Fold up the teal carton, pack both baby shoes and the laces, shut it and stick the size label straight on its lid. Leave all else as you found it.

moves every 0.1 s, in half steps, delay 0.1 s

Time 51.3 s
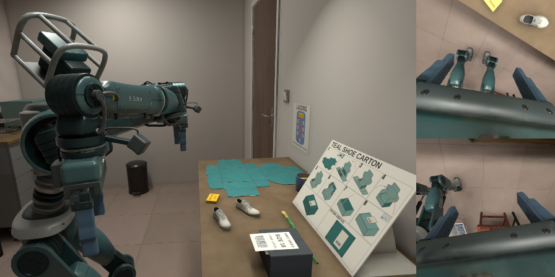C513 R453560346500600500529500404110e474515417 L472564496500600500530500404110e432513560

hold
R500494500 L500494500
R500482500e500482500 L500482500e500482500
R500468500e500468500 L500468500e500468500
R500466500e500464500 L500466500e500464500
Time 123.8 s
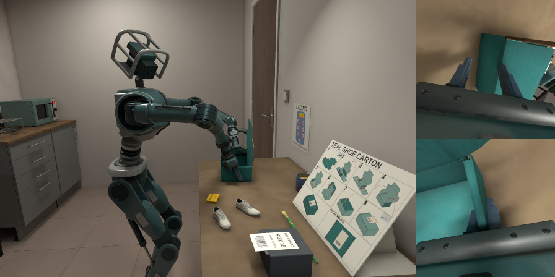C513 R540625558541591498495500400009e499534499 L543610617511580441488443419053e479537688

L503494482
hold
L502500494
hold
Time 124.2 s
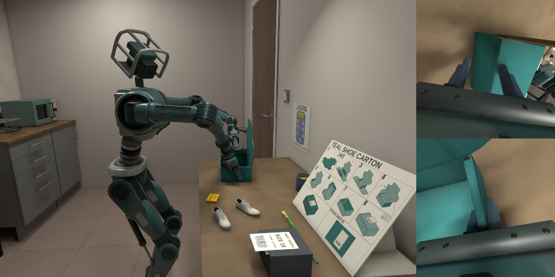C513 R540625558541591498495500400009e499534499 L543608615511581443488444418053e480536687

hold
L504502481503500500504
L505502465506500499509
L502506455511500495500
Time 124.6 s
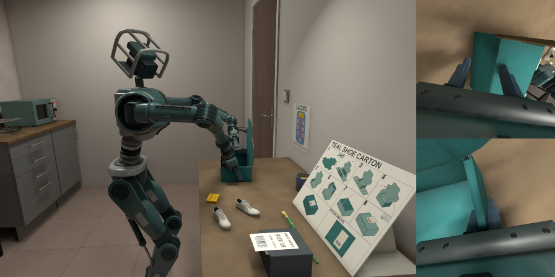C513 R540625558541591498495500400009e499534499 L543608613511582444487445418060e481535685

L503516458516498491500
L501526467522494489500
L501532478528492485494
L501536496530492485500
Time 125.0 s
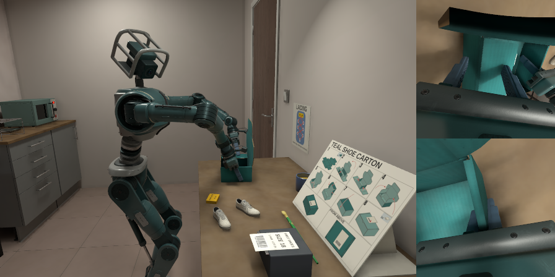C513 R540625558541591498495500400009e499534499 L543611605518587455486457411062e486529677

L501536508530492485482e521468456
L501534513530492485500e516488467
L499530512528490485490e512504476
L501522513528488485484e512508476
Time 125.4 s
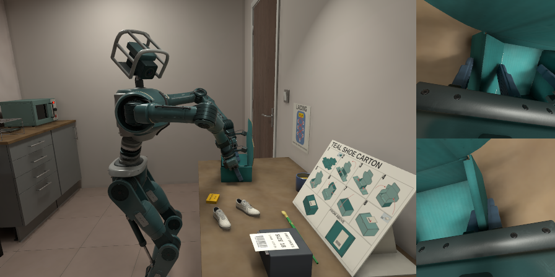C513 R540625558541591498495500400009e499534499 L542617606531592475488478403041e490525671

L500518510528488485469e510516478
L505520511522490489500e509528484
L506528512516492494500e506538492
L505528506508496499500e503530495
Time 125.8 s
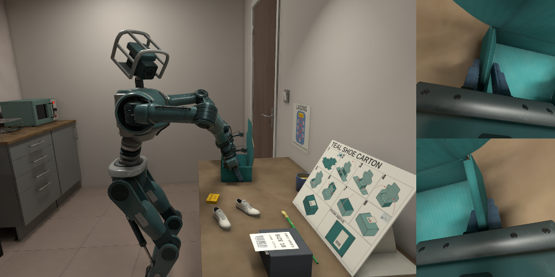C513 R540625558541591498495500400009e499534499 L542620609541591495494497400015e491529668

L504524501e502522497
L503520500
hold
hold
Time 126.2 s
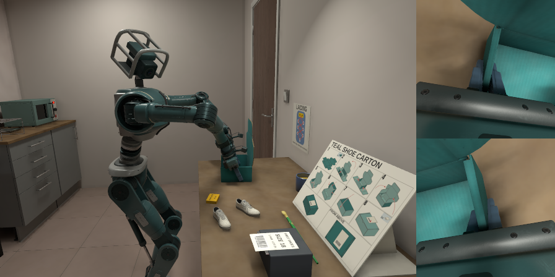C513 R540625558541591498495500400009e499534499 L543621610542591497495499400011e491530668

L501516498500498503496
hold
L501514498499500502500
L501514498499500502497
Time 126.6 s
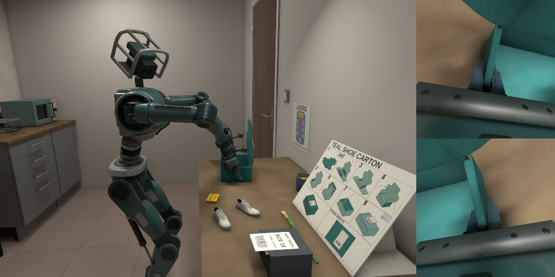C513 R540625558541591498495500400009e499534499 L543622610542591497495499400009e491531668

hold
hold
L501522498
L501530498
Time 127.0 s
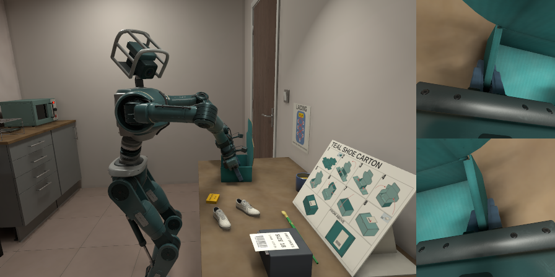C513 R540625558541591498495500400009e499534499 L543622610542591497495499400009e491531668

L501538498
L500544497
L500544497499498504503
L500544497499500504497
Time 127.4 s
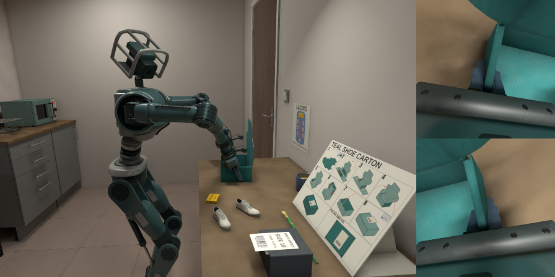C513 R540625558541591498495500400009e499534499 L543624610543590497495500400009e492533667

L498542499500500503496
L500540500
L500540500500498500496
R500520500501500496510 L500540500500498500510
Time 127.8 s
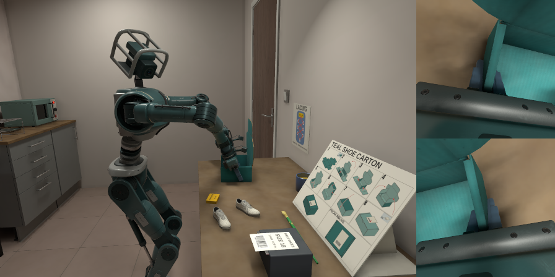C513 R540625558541591498495500400009e499534500 L543625610542591497495499400011e492534667

R500520500501500496504 L500538500
R500520497
hold
hold
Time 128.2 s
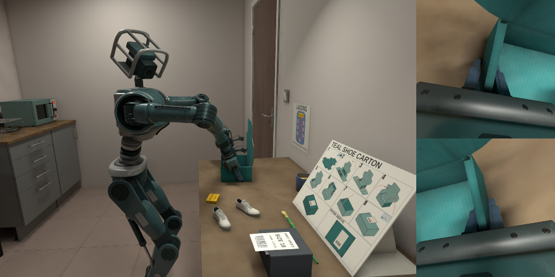C513 R540625558542591499495501400013e499534499 L543626609540592496495498400021e492534667

L504534501502498497492
hold
L504534501
hold
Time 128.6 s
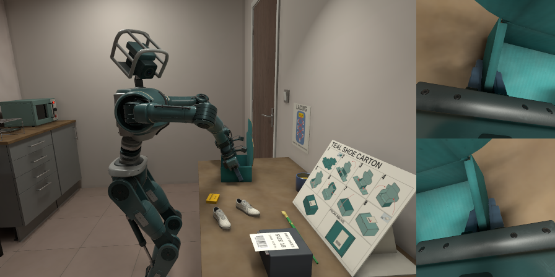C513 R540625558542591499495501400013e499534499 L543626609539592496495498400013e492534667

hold
L504536501503498495495
L504538501
L504540498
L504542498501500496496
L504544498501500496496
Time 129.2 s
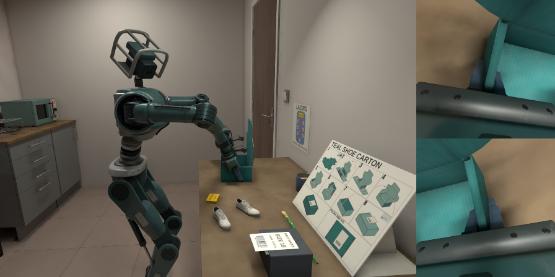C513 R540625558542591499495501400013e499534499 L543626610540592497495499400010e492534667

L504544498501500496510
L504542498501500496503
hold
hold
hold
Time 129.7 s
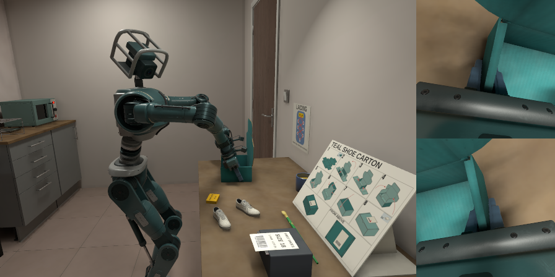C513 R540625558542591499495501400013e499534499 L543626609539592496494498400014e492534667

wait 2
L503524502
L502510504503498495494e500502500
L502500504e501494498
L502496501502498494500
